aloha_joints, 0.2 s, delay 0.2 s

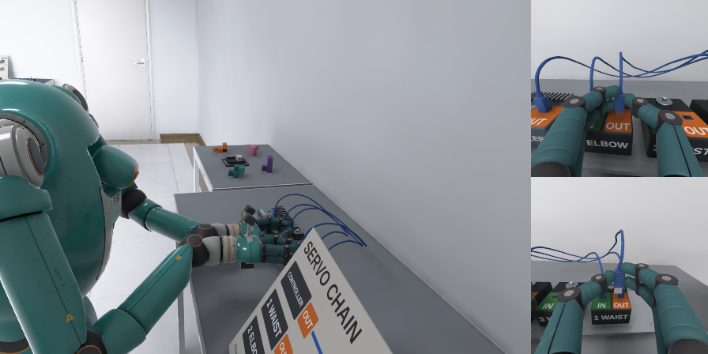R joints 18 27 -35 112 -48 -54 154, 543 -178 138, 100 -8 -3, -8 -99 13, 7, tips 0 -14 145, 12 10 146, -12 12 147. L joints 33 3 -45 78 -65 -58 172, 588 7 83, 100 9 -3, 9 -99 -7, 6, tips 0 13 145, 12 -8 146, -12 -13 147. Torso joints 488. Base. Camera 227 -881 582, 29 89 -34, 96 -29 5
[0.583, 0.051, -0.793, 1.358, -1.138, -1.017, 2.995, 0.05, 0.000, 0.013, 0.145, 0.012, -0.008, 0.146, -0.012, -0.013, 0.147, 0.323, 0.472, -0.614, 1.961, -0.835, -0.940, 2.691, 0.06, 0.000, -0.014, 0.145, 0.012, 0.010, 0.146, -0.012, 0.012, 0.147, 0.488, 0.000, 0.000, 0.000]

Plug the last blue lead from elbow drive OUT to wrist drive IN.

[0.584, 0.054, -0.788, 1.376, -1.133, -1.017, 2.980, 0.00, 0.000, -0.004, 0.136, 0.012, 0.004, 0.140, -0.012, 0.002, 0.140, 0.324, 0.472, -0.613, 1.966, -0.835, -0.942, 2.689, 0.00, 0.000, -0.001, 0.140, 0.012, 0.001, 0.143, -0.012, 0.001, 0.142, 0.488, 0.000, 0.000, 0.000]
